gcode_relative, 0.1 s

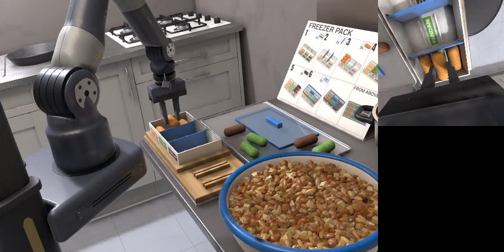R 427 21 844, -1 0 -100, -84 55 1, 29. Base. Camera -454 -709 1347, 72 55 -43, 54 -83 -14

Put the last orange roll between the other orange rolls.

G91 G1 X-0.3 Y0.4 Z-4.2 A0.0 B0.0 C0.0 S20.1
